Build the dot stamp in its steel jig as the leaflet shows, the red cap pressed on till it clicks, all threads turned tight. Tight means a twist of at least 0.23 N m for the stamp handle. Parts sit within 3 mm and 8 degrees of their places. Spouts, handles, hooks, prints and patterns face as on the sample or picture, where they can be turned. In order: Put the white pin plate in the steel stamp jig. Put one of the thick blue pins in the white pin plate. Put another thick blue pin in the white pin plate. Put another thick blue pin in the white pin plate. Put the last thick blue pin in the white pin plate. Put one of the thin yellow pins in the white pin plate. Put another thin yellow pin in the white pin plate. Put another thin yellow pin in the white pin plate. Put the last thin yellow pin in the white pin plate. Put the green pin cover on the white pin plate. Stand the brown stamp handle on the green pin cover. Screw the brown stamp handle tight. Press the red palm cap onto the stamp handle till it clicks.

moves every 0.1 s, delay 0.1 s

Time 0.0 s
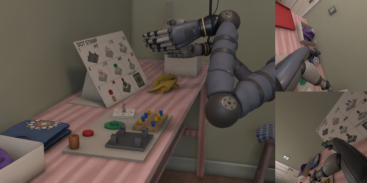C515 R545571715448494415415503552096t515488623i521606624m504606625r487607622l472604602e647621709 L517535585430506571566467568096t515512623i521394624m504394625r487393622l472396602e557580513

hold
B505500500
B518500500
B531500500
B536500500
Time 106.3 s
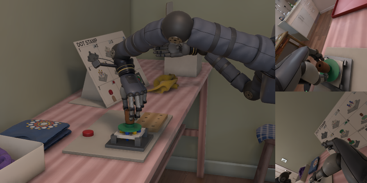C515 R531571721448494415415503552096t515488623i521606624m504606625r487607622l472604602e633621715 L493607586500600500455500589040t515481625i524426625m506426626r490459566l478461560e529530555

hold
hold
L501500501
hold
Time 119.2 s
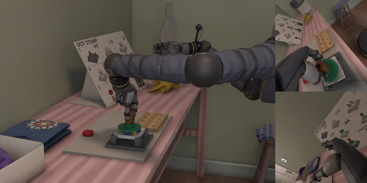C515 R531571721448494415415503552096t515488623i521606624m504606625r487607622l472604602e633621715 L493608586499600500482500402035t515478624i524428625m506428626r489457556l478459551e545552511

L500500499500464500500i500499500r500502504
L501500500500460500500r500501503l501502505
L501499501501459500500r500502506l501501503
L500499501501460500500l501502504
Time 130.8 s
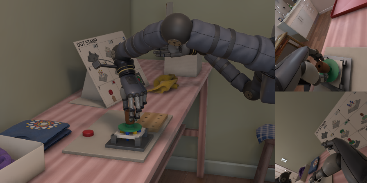C515 R532571721448494415415503552096t515488623i521606624m504606625r487607622l472604602e633621715 L493608587499600500455500590040t515481624i524426625m506426626r490460566l479461560e529530555

hold
hold
L500500500
Lt500497500i500503500m500504500
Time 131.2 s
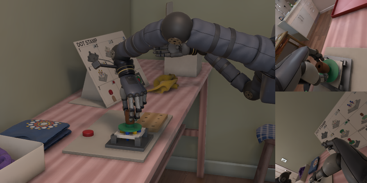C515 R531571721448495415415503552096t515488623i521606624m504606625r487607622l472604602e633621715 L493608586500600500455500589040t515481624i524426625m506426626r490460566l479461560e529530555

Lt500495500i500505500m500505500
Lm500506500
Lt500496500i500505500m500506500
Lt500501500i500505500m500501500
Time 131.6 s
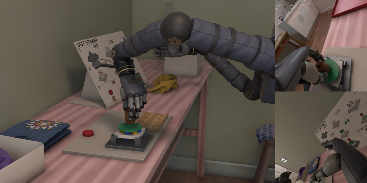C515 R531571721448494415415503552096t515488623i521606624m504606625r487607622l472604602e633621715 L493608586500600500455500590030t515477624i524433625m506432626r490460566l479461560e529530555

Li500505500
Lt500498500i499500500m500503499
Lt501493499i499501499m500505498r500500499l500500499
L500500500500502500500t501494499m500504499r500500497l500500497
L500500500500511500500i500503499
L500500500500523500500t500495499r500500497l501500497e504490497
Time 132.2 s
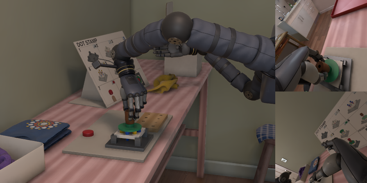C515 R531571721448494415415503552096t515488623i521606624m504606625r487607622l472604602e633621715 L493608586500600500458500591029t515477624i524433625m507433626r490460564l479461558e529530554

L500500500500534500500r500500497
L500500501500543500500t499495499r500499498l500499498e504497482
L500500501500547499500e504507469
L500501500500547500500t499494499m500504499r499499498l500499499e505512463
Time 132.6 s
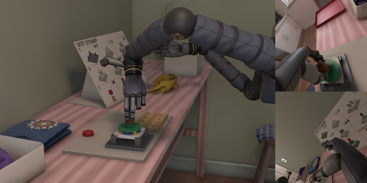C515 R532571721448494415415503552096t515488623i521606624m504606625r487607622l472604602e633621715 L493608587500600500513500599029t516477624i524433625m507433626r490459561l479460555e532528546

L500501500500547500500l500499498e507514460
L501500501500547500500t499493499r500499498e510517457
L501500501500547500500r500499498e514521453
L501500500500548500500t499494499i499504499m500505498
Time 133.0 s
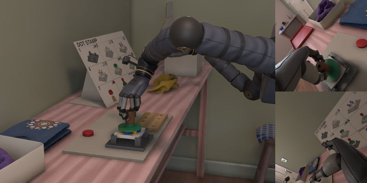C515 R531571721448494415415503552096t515488623i521606624m504606625r487607622l472604602e633621715 L493608587500600500575500566028t515476624i524433625m507433626r490458559l478459553e536536528

L501501500500548500500
L501500500501547500500
L501501501501547500500
L501501500500547500500
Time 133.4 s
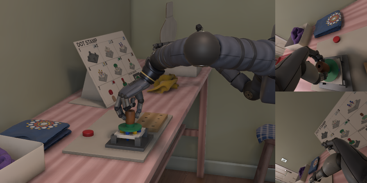C515 R531571721448494415415503552096t515488623i521606624m504606625r487607622l472604602e633621715 L493608587500600500600500500028t515476624i524433625m507433626r490458558l478459553e546542511

L501500500500544500500
L501501500501540499500
L501501500501538499500
L500501499501536500500
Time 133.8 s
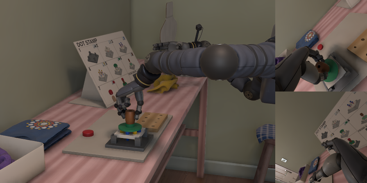C515 R531571721448494415415503552096t515488623i521606624m504606625r487607622l472604602e633621715 L493608587500600499580500440028t516476624i524434625m507433625r490458558l478459553e553547503

L499501499501535499500t497494499i500502500l500499499
L499500499500533499500e495508503
L500500499500530499500t496494499i500501500
L501501500501521500500t497495499m500504499
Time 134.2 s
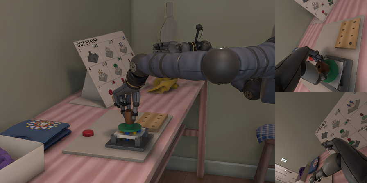C515 R531571721447495415415503552096t515488623i521606624m504606625r487607622l472604602e634621715 L493608587500600499540500408028t515476624i524434625m507433625r490458557l478458552e551549505

L501500500501509500500t497496499r500500501l501501501
Lt497495499
Lt497494499
Lt498493498i500503499m500505498
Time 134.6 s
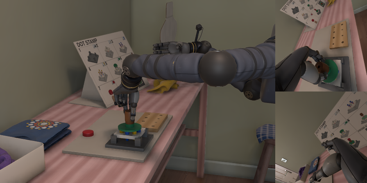C515 R531571721448494415415503552096t515488623i521606624m504606625r487607622l472604602e634621715 L493608587500600500528500404028t515476624i524434625m506433625r490458558l479459553e551550505

Lr500500499
L499500499l500500499
L499501498t497493499m500505499
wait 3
Lt497491498i499504500m500507498
L499501499499502500500t499479494i498509498m499513495r500500501l500500501
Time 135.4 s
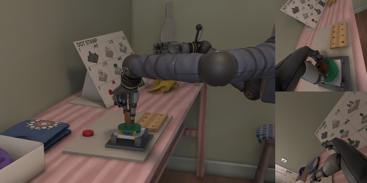C515 R532571721448494415415503552096t515488623i521606624m504606625r487607622l472604602e634621715 L493608587500600500528500404028t515476624i524434625m506432626r490458558l478459552e551550505

L499501499499508500500t500467487i497516495m499519492
L500501499500516500500t501465486i497517494m499520491r500499499l500499500
L499501499500524500500t500464486i498518494m499521491l500499499
L499501500500528500500t500465486l500499498
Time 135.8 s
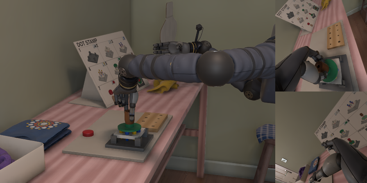C515 R532571721448494415415503552096t515488623i521606624m504606625r487607622l472604602e634621715 L493608586500600500507500400025t517473624i524435625m505433625r490457557l478459552e548550508

L499502500500526500500t498465486r500500499e486499516
L499502500500521500500m502521491
L499501500500513500500
Lt495465485
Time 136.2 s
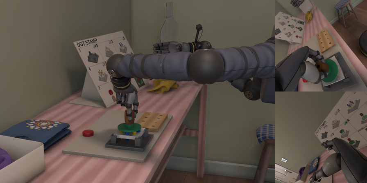C515 R532571721448494415415503552096t515488623i521606624m504606625r487607622l472604602e633621715 L493608586500600500478500403024t519473624i525436625m505433625r490457556l478458551e543550513

hold
hold
Lt496482494i498508497m500511496
L499501500t500501500i500501500m500501500
Lt500502500i500499500m500499500
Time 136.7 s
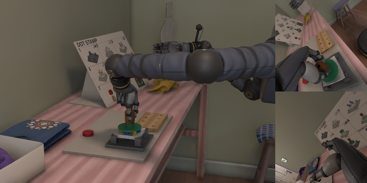C515 R532571721448494415415503552096t515488623i521606624m504606625r487607622l472604602e633621715 L493608586500600500477500403025t519474624i526435625m506433626r490457556l478458551e543550513

L499501500500499500500t500502500i500498500m500498500
L500500500500491500500t499503500i500496500m500497500
L500499500500482500500t498506500i499492500m500493500r500501502l500501501
L500499500500473500500t497505500r500501504l500500503
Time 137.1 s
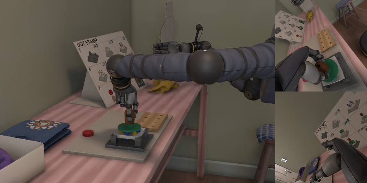C515 R531571721448494415415503552096t515488623i521606624m504606625r487607622l472604602e633621715 L493608586500600500491500400035t519479624i526430625m506428626r490458557l478458551e545550510

L500499500500468500500t497502500i498496500m501498499l500501503
L500499500500470500500r500501506l501502506e514497486
L500498501501476500500
L500499501501487500500t499499500r500501505l500500503
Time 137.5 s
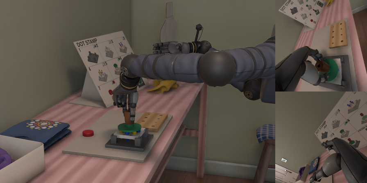C515 R532571721448494415415503552096t515488623i521606624m504606625r487607622l472604602e633621715 L493608586500600500533500406040t516481624i524426625m506426625r490459563l478461557e551550505

L500500500500496500500r500500502l500500502
hold
Lr500500501l501501501
Lt500496500i500504500m500504500
Lt500495500i500505500m500505500
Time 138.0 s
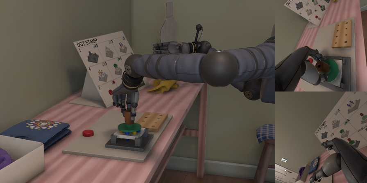C515 R531571721448494415415503552096t515488623i521606624m504606625r487607622l472604602e633621715 L493608586500600500536500407039t515480624i524426625m507426625r490459566l478461559e551550504

Li500505500
Lt500496500i500505500m500505500
Lt500501500i500501500m500505500
Lt500494499i499503499m500502499
Lt501479494i499510497m499508496r500500497l500499498
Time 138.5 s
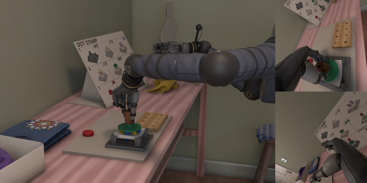C515 R531571721448494415415503552096t515488623i521606624m504606625r487607622l472604602e634621715 L493608586500600500536500407030t515477624i524432625m507432625r490460566l479461559e551550504

Lt503467488i498516495m499513494l501500497
Lm499514494r500500497l501500497
Lt504468488i497516495m500515494r500500497l501500498
Lt504467487i497518495m500516494l500500498
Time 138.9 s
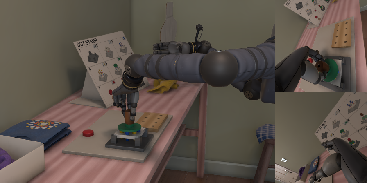C515 R531571721448494415415503552096t515488623i521606624m504606625r487607622l472604602e633621715 L493608586500600500536500407026t515473624i524433625m506432625r491460563l479461556e551550504

Lt504465485i497519494m500517493r500500497l500500498
Ll500500498
L500500500500503500500r499500497l500499498
L500500500500506500500
L500500500500508500500
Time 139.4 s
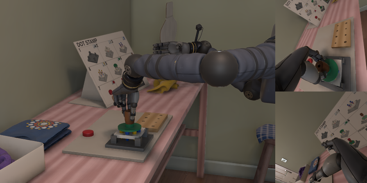C515 R531571721448494415415503552096t515488623i521606624m504606625r487607622l472604602e633621715 L493608586500600500533500406026t515473624i524433625m506433625r490460559l479460553e551550505

L501501500500510500500r500499498l500499498
L500501500500511500500
L500501500500512500500
L501501500499512500500t500465485r500498499l500499499
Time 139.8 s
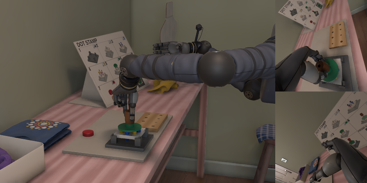C515 R531571721448494415415503552096t515488623i521606624m504606625r487607622l472604602e633621715 L493608586500600500521500402026t518473624i523433625m506433624r490459557l478459551e550550506

L501502500499511500500e494496507
L502502500500512499500
L502502500500512499500t496465485m500515494
L502502500500510500500
